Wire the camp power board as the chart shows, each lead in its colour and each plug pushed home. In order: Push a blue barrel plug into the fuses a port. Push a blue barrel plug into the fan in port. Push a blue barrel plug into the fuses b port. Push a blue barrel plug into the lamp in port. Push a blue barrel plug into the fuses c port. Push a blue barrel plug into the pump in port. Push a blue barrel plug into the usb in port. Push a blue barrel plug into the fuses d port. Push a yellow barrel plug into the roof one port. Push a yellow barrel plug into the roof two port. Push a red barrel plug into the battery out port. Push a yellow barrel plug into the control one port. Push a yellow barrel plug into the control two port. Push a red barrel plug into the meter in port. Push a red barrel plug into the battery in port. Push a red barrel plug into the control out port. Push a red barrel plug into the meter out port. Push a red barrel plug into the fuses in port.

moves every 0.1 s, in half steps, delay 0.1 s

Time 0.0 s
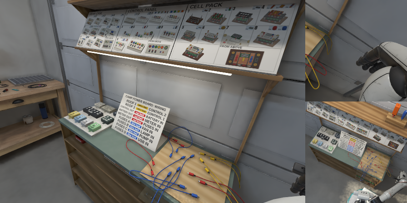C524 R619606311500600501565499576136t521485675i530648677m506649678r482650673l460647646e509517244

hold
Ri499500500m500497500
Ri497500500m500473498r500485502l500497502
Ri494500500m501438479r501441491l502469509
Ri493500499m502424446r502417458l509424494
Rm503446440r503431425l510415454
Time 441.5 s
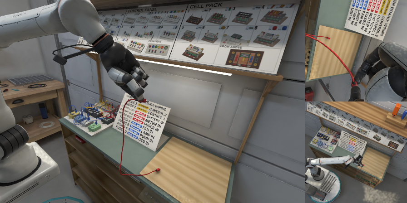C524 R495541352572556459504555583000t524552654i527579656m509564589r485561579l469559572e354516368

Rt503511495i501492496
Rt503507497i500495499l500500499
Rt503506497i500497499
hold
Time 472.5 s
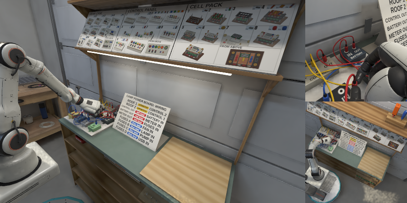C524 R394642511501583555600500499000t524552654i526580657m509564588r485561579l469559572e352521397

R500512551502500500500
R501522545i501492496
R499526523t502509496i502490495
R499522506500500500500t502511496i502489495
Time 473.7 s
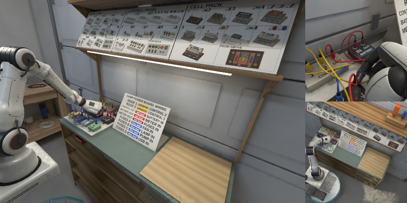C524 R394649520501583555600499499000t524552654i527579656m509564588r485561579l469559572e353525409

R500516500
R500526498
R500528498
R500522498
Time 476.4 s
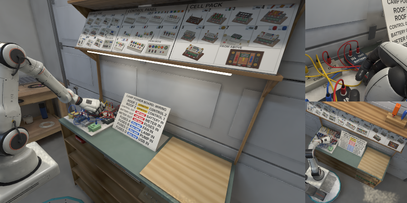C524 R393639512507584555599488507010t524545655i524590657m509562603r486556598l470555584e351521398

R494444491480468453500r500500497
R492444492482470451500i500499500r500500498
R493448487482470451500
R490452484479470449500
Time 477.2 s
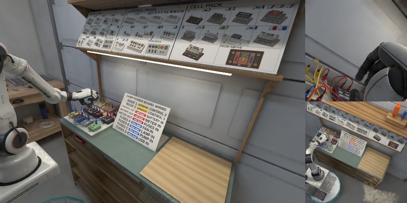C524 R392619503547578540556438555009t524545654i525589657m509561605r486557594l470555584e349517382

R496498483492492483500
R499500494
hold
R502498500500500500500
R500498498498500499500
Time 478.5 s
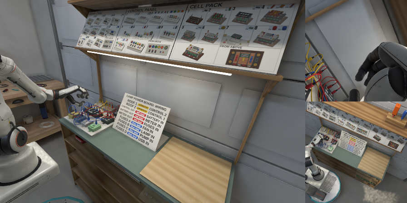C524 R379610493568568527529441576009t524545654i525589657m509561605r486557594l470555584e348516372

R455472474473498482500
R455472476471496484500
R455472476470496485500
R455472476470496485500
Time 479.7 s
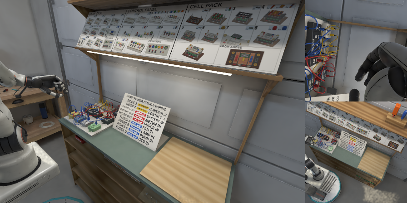C524 R352593476586551498507492599009t524545654i525589657m509561605r486557594l470555584e350516366

hold
R502498500500500500500
hold
hold
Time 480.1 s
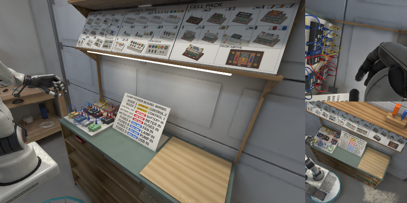C524 R351592476586551497507494600009t524545654i525589657m509561605r486557594l470555584e350516367

hold
hold
hold
hold
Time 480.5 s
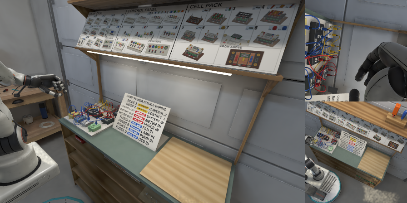C524 R351592476586551497507494600009t524545654i525589657m509561605r486557594l470555584e350516367

hold
hold
hold
hold
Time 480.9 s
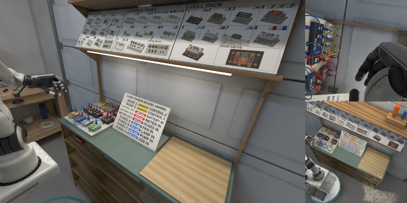C524 R351592476586551497507494600009t524545654i525589657m509561605r486557594l470555584e350516367

done
